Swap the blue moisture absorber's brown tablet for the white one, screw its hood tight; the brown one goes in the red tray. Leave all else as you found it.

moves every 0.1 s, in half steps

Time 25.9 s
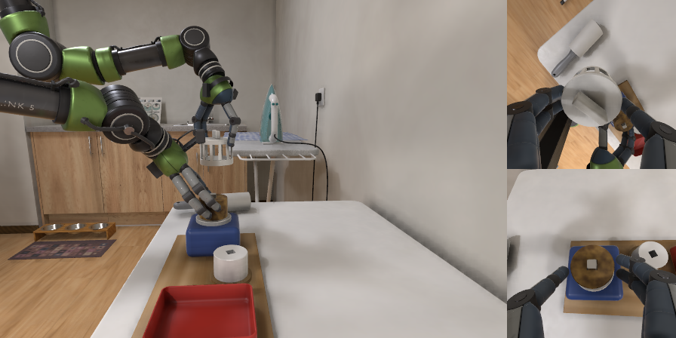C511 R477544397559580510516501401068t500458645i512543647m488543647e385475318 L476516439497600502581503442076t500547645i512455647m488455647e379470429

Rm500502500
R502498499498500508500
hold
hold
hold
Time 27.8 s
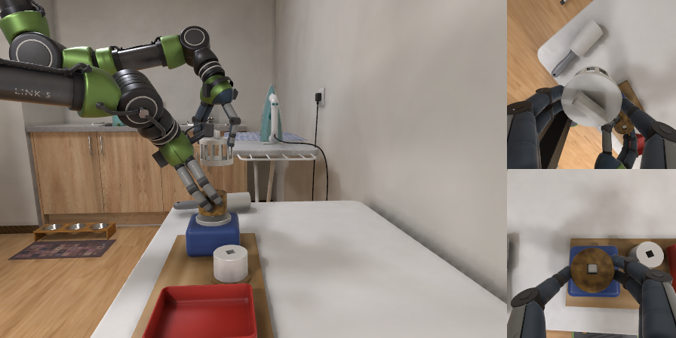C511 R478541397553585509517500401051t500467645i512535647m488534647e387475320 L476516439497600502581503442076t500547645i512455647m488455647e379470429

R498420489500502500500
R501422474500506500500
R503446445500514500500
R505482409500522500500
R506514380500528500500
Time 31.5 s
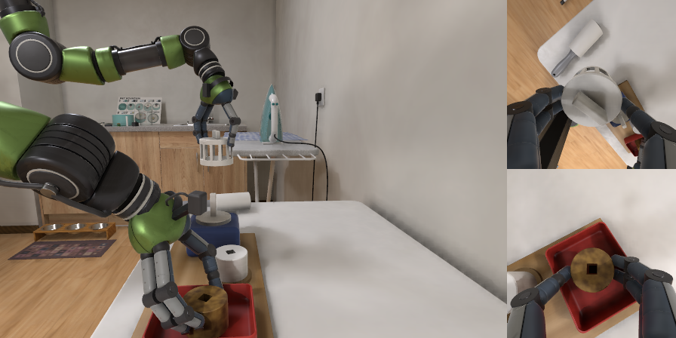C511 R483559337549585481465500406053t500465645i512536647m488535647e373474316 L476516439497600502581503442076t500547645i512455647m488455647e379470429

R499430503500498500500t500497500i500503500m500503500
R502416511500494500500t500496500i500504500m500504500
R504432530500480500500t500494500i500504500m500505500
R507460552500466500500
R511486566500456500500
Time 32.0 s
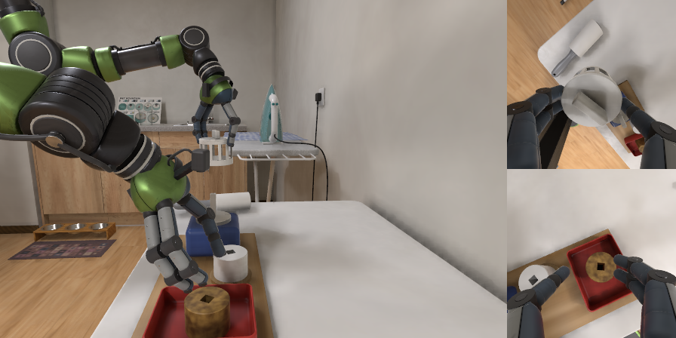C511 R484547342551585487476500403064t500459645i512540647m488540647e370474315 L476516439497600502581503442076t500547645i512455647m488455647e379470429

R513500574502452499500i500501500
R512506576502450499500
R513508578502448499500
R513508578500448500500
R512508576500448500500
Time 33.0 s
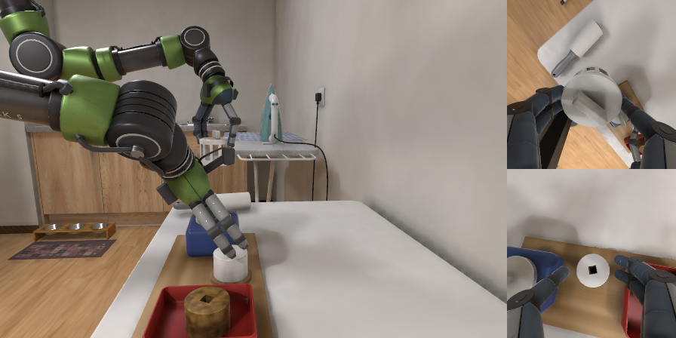C511 R489550368550585517533500405065t500458645i512541647m488541647e387475319 L476516439497600502581503442076t500547645i512455647m488455647e379470429

hold
hold
hold
R497510499t500496500i500504500m500504500
R497522499t500495500
R497534499i500504500
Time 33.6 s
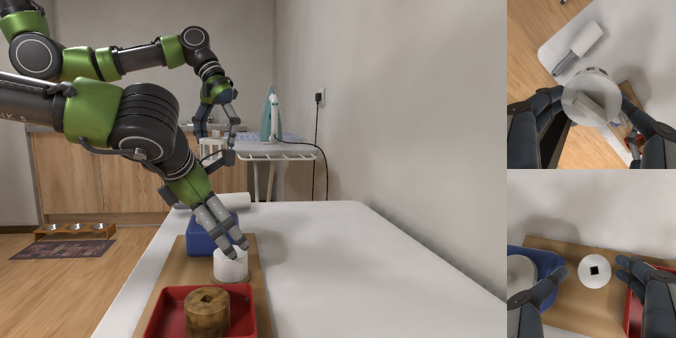C511 R489551368550585518534500406070t500456645i512543647m488543647e388475319 L476516439497600502581503442076t500547645i512455647m488455647e379470429

R497540499t500498500
R497538499
R497534499m500501500
R497524499
hold
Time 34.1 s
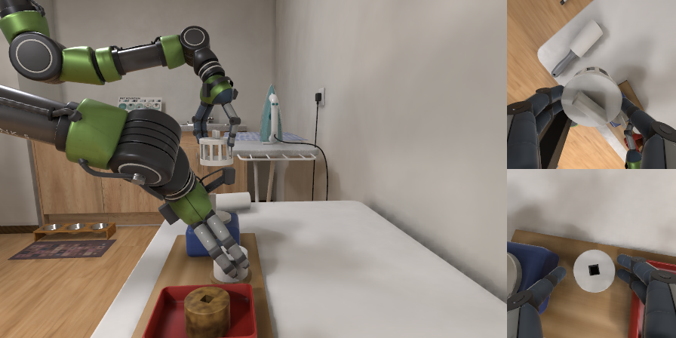C511 R489558368550585518534500406074t500454645i512545647m488545647e391475320 L476516439497600502581503442076t500547645i512455647m488455647e379470429

R497506499
hold
hold
hold
R496500498t500505500i500496500m500496500
R495500496t500512500i500488500m500488500
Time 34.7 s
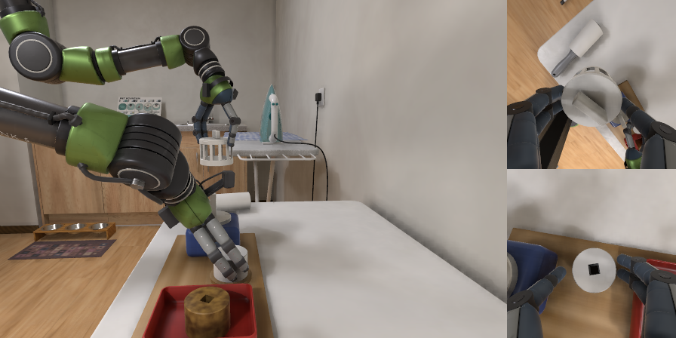C511 R489559368550585518534500406073t500455645i512544647m488544647e391475320 L476516439497600502581503442076t500547645i512455647m488455647e379470429

Rt500512500
Rt500512500i500488500m500488500
Rt500502500i500498500m500498500
Rt500507499i500495499m500495499
Rt500513497i500491498m500491498
R499496498t500516496i500488497m500489497
R499482498t500517496i500487497m500487497
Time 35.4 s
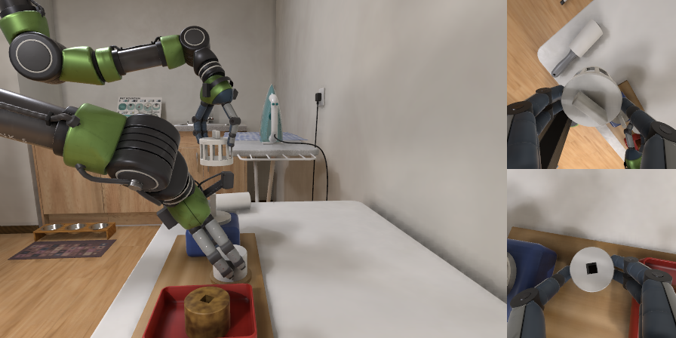C511 R488559368550585518534500406051t500466645i512534647m488534646e391475320 L476516439497600502581503442076t500547645i512455647m488455647e379470429

R499462498
R498432501
R496408505500504500500m500487498
R491394524500514500500
R481394543500524500500
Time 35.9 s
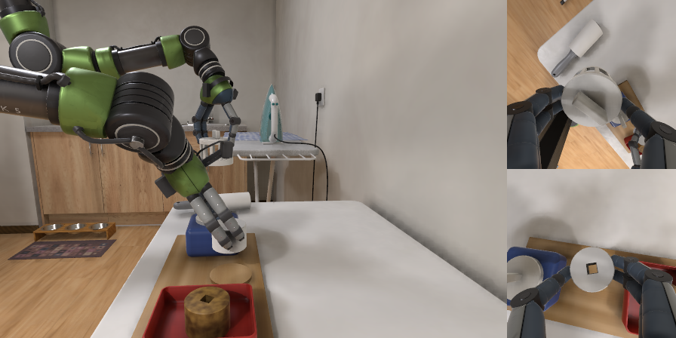C511 R488545369550585516530500405051t500466645i512534646m488534646e386475318 L476516439497600502581503442076t500547645i512455647m488455647e379470429

R477398564500534500500
R471406577500540500500
R468418588502542499500
R463432598502538499500
R460458602502526499500
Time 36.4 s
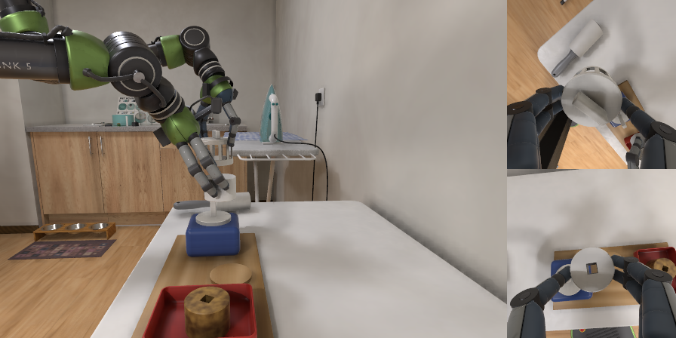C511 R482529385553585502505499400051t500466645i512534646m488534647e383475316 L476516439497600502581503442076t500547645i512455647m488455647e379470429

R462480601502514499500
R471502577502506499500
R481512551
R488516523
hold
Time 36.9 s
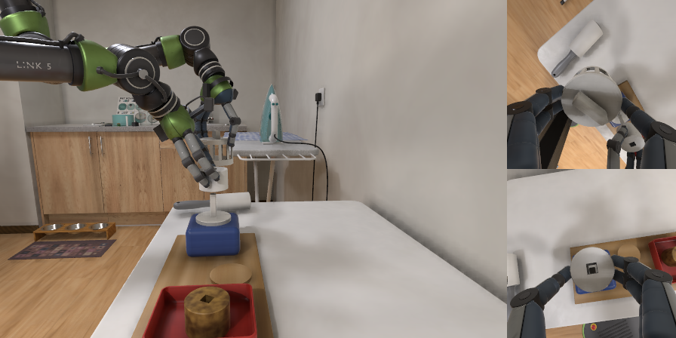C511 R478529397553585500501499400051t500466645i512534646m488534647e386475319 L476516439497600502581503442076t500547645i512455647m488455647e379470429

hold
hold
hold
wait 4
R498502497501500502500
R498506497
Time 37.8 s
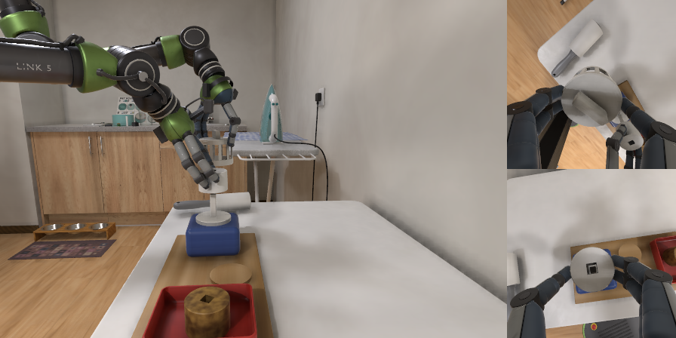C511 R478530397553585500501500400051t500466645i512534646m488534647e386475319 L476516439497600502581503442076t500547645i512455647m488455647e379470429

R498510497499500503500
R497512499
R497514499
R497518499
R497528499
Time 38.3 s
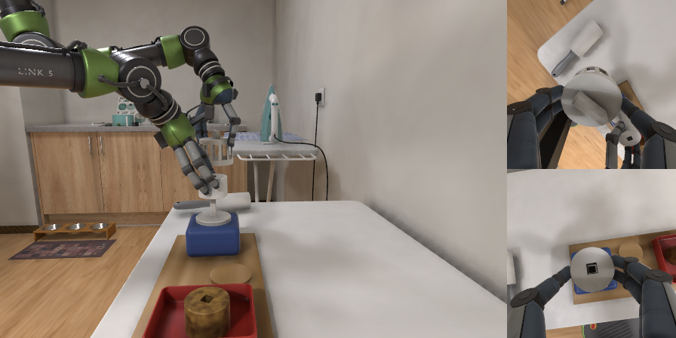C511 R478533397552586500501500400051t500466645i512534646m488534647e387475320 L476516439497600502581503442076t500547645i512455647m488455647e379470429

R497536499
R497546499
R497546499
R499540498
R497530499
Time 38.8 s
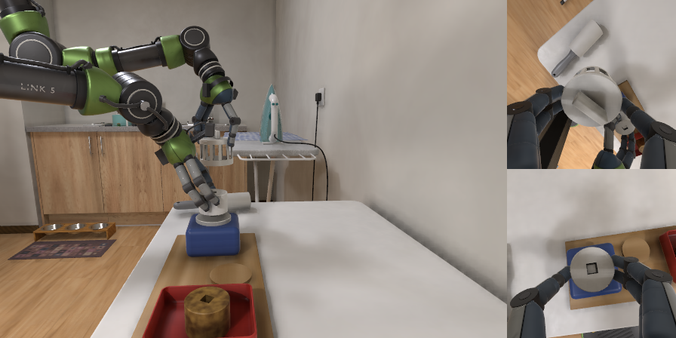C511 R478542397552586500501499400051t500466645i512534646m488534647e388475321 L476516439497600502581503442076t500547645i512455647m488455647e379470429

R499520498
hold
R497504499
R497500499
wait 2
R499500498t500508499i500493499m500493499 L497498499500498500500
R497500499501498497500t500501500i500499500m500500501
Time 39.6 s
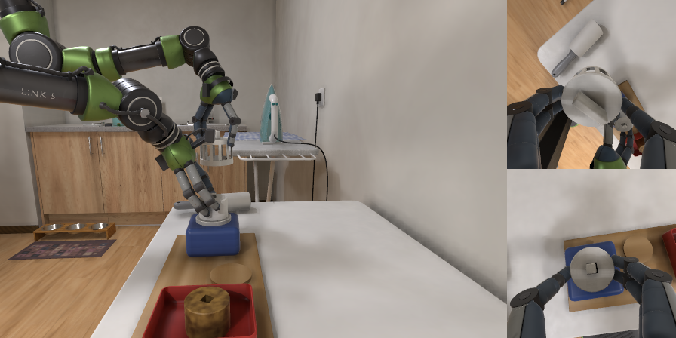C511 R478544397552586500501500400051t500466645i512534646m488534647e388475321 L476516439497600502581503442076t500547645i512455647m488455647e379470429

R492502498504496486500t500498500i500502500m500502500
R485504497507492473500t500497500i500503500m500503500
R479506496510490462500t500496500i500504500m500503500 L499498498
R478506494511488456500t500492500i500508500m500507500 L500498496
R479504496509488453500t500484500i500515500m500515500 L500500477
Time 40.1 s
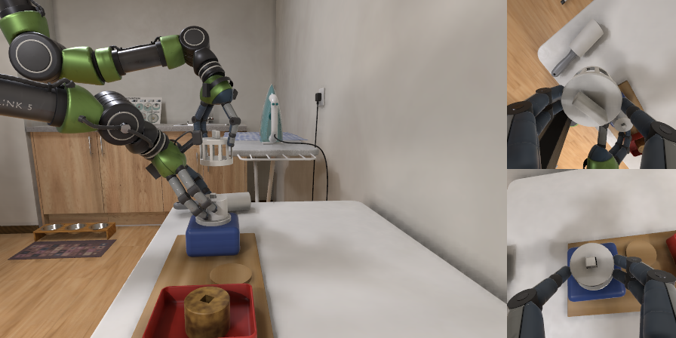C511 R476545397565576506506503400061t500461645i512539647m488539647e384475317 L476516439497600501582503443076t500547645i512455647m488455647e379470429

R479504496508490451500t500478500i500521500m500522499 L501502451
R479504496506496450500t500477501i500525500m500524500 L504504419
R479504496503500450500t500480500 L506504392
R477504497498504453500m500512500 L506506376
R477504497495506456500 L507506369
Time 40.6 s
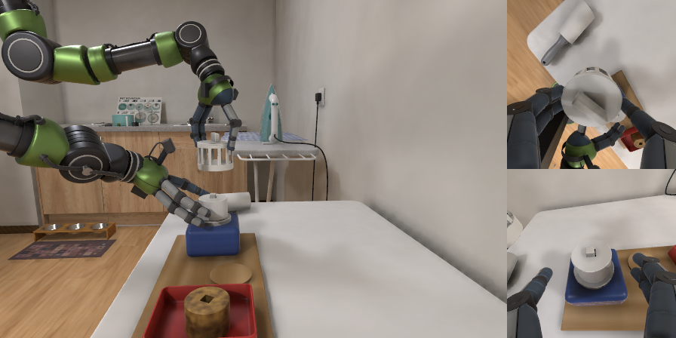C511 R473545397586550511511504401118t500431646i512567647m488567647e381475313 L477517424497600502582504443076t500547645i512455647m488455647e379470425

R483502498495506468500 L508506368
R489502497495504480500i500501500 L508506370
L506504388499502498500
L503504410
L501502442
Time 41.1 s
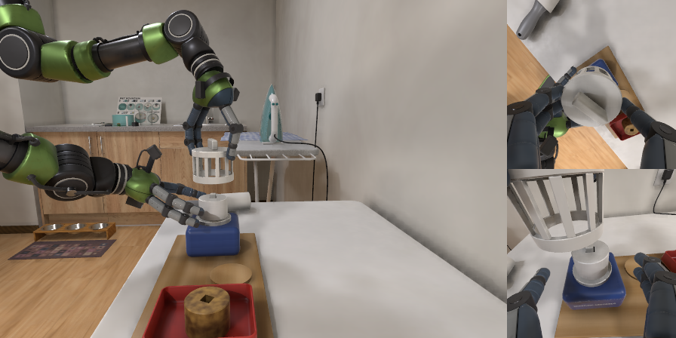C511 R471545396592538508508500400123t500430645i512569647m488570647e383475315 L479518401497600502581504442076t500547645i512455647m488455647e380470419

L500500465
hold
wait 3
R497498499
hold
hold
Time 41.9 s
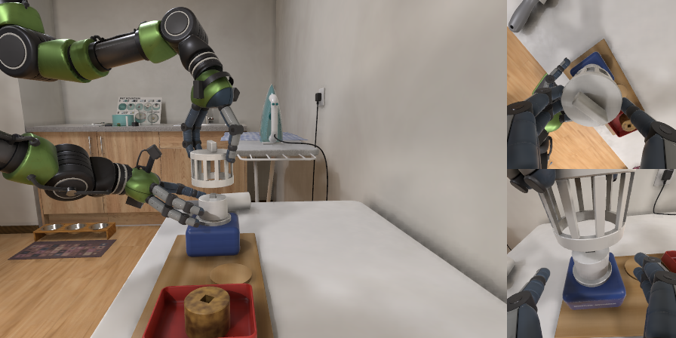C511 R471545396592538508508500400123t500430645i512569647m488570647e383475315 L479519396497600502581503442076t500547645i512455647m488455647e381470418

L497498502
hold
hold
hold
hold
R498518501501500497500 L497512499
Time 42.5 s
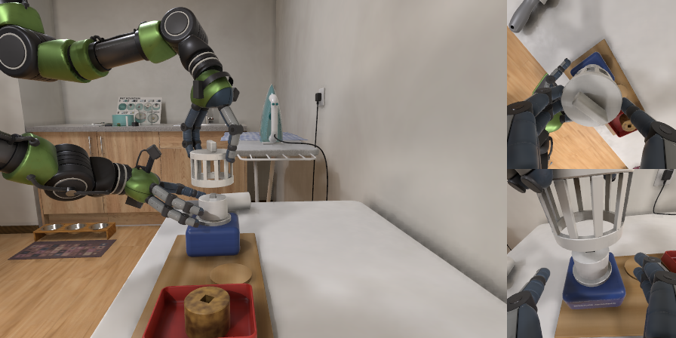C511 R471545396592538508508500400123t500430645i512569647m488570647e383475315 L479519397497600501581503442076t500547645i512455647m488455647e381470418

R498538501500500493500 L499528498
R498558501501500490500 L499544498t500472496i500519498m500519498
R498566501500500488500 L500552500
R498564501501500490500 L498554501
R498558501501500490500 L498554501
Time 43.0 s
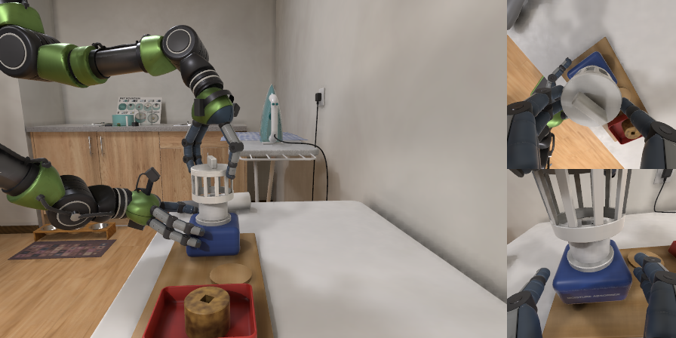C511 R471557396595531508508500400123t500430645i512569647m488570647e389475324 L479528397497600501581503442076t500547645i512454647m488454647e381470418

R497542499 L498550501
R497524499 L497544499
R497510499 L497532499
L499518498
hold
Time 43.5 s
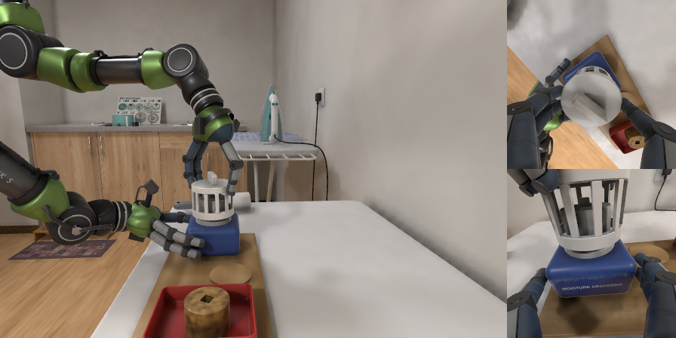C511 R471561396595529508508500400123t500430645i512569647m488570647e394473333 L479535397497600502581503442076t500547645i512454647m488454647e381469418

hold
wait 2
Rt500509500i500492500m500493500 L497500502
R500500500500502500500t500512500i500489500m500489500 L497502502
Rt500512500i500489500m500489500 L497504502
Rt500510500i500490500m500490500 L496506500
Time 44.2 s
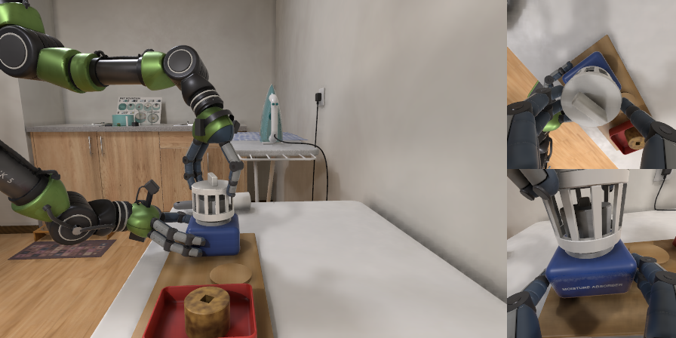C511 R471561396595529507508500400103t500439645i512560647m488560647e394473333 L479536397497600501581503442076t500547645i512454647m488454647e381469418

Rt500503501i500498500m500499500 L497508499
Rt500513502i500491502m500492502 L497506499
Rt500523501i500483502m500484502 L499504498
Rt500526501i500480502m500481502
Rt500527500i500477501m500479501 L497500499500506500500
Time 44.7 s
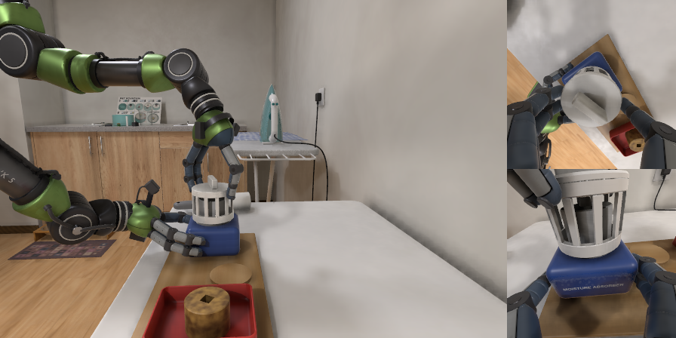C511 R471561397595529507507500400099t500443646i512559647m488559647e394473334 L479537397497600502581503442076t500547645i512454646m488454647e381469418

L497500499500516500500
L497500499500540500500
Rm500479501 L497500499500566500500
L496500500500596500500
L497500502500618500500
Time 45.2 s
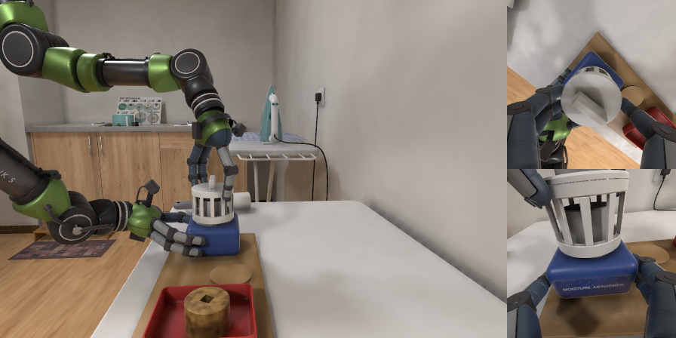C511 R471561397595529507507500400099t500443646i512559647m488559647e394473334 L479537397497600503561504421076t500547645i512454647m488454647e384468419

L498500501500634500500
L498500501498640501500
L498498501498644501500
L498498501498644501500
L498498501498644501500
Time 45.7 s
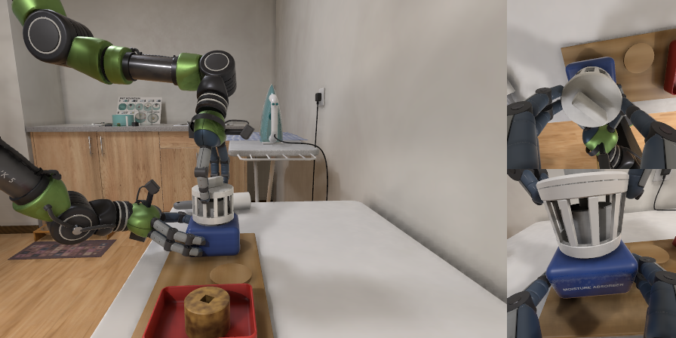C511 R471561397595529507507500400099t500443646i512559647m488559647e394473334 L479537397501600504473504404076t500547645i512454647m488454647e399461419

L498498501501644502500
L498498501501644502500
L499498503501644502500
L499498503501644502500
L499498503501644502500
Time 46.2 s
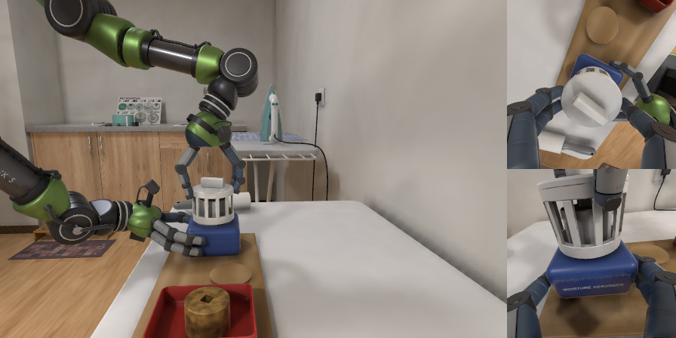C511 R471561397595529507507500400099t500443646i512559647m488559647e394473334 L479537397504600500406504467076t500547645i512454647m488454647e413450414

L498498501503644501500
L498498501503644501500
L498498501502644499500
L500500500502644499500
L500500500503644498500
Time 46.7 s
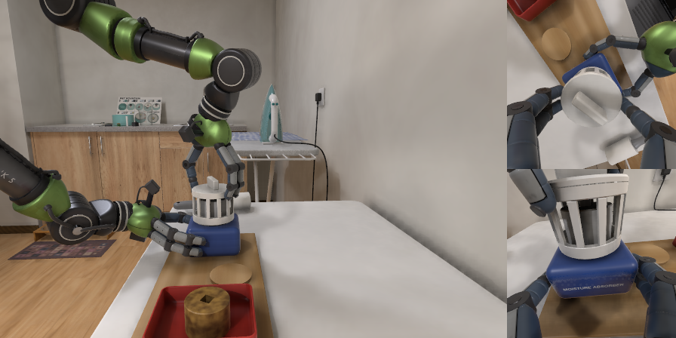C511 R471561396595529507507500400099t500443646i512559647m488559647e394473334 L479537397502600496419504559076t500547645i512454647m488454647e413448407

L500500500503644498500
L500498500502644496500
R497498499 L500498500502646496500
L500500500502646496500
L500500500502646496500
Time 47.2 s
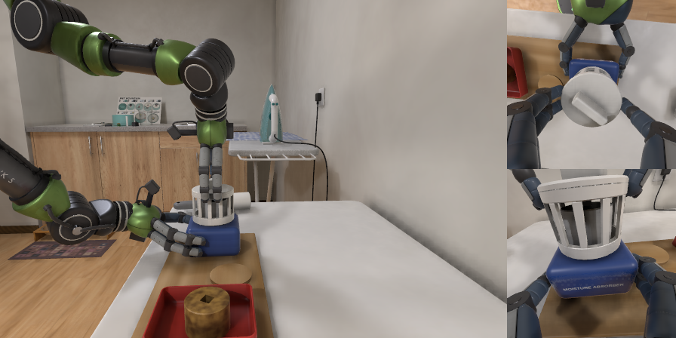C511 R471561396595530507507500400099t500443646i512559647m488559647e394473333 L479538397499600496503504600076t500547645i512454647m488454647e399460407

L499500498501644497500
L499500498501644497500
L499500498501644497500
L497498499500640496500
L498498501498618497500
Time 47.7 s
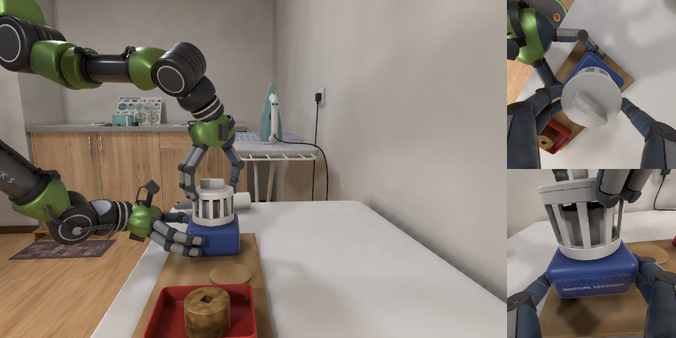C511 R471561396595529507507500400099t500443646i512559647m488559647e394473333 L479538397496600498584504554076t500547645i512454647m488454647e384468412

L498498501498590497500
L500498500498554497500
hold
L500498500499512498500
hold
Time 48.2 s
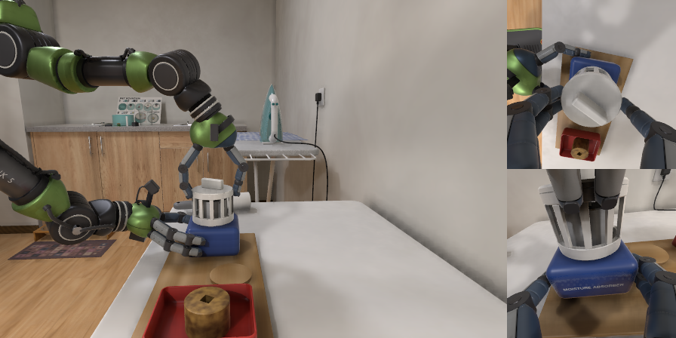C511 R471561396595529507507500400099t500443646i512559647m488559647e394473333 L479538397497600499599503517076t500547645i512454646m488454647e380470415

hold
hold
L498498501500498500500t500479498i500515499m500515499
Lt500493500i500505500m500505500
L498498501500490500500t500501500i500499500m500499500
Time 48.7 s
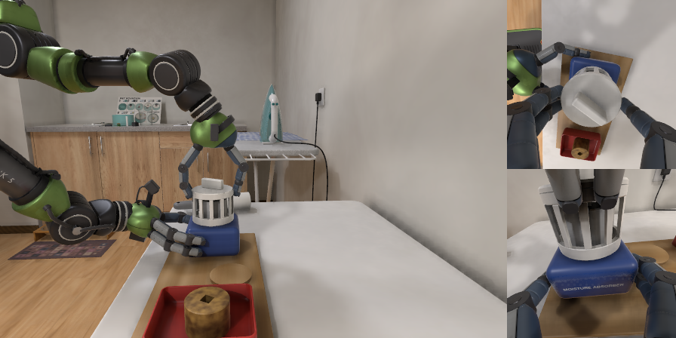C511 R471561396595529507507500400099t500443646i512559647m488559647e394473333 L479538397497600499599504517077t500547645i512453646m488453647e380470415

L498498501500478500500t500502500i500498500m500498500
L497498502500450500500t500503500i500497500m500497500
L497498499500422500500t500504500i500496500m500497500
L497498499502396499500t500505500i500496500m500496500
L499498498502378499500m500498500
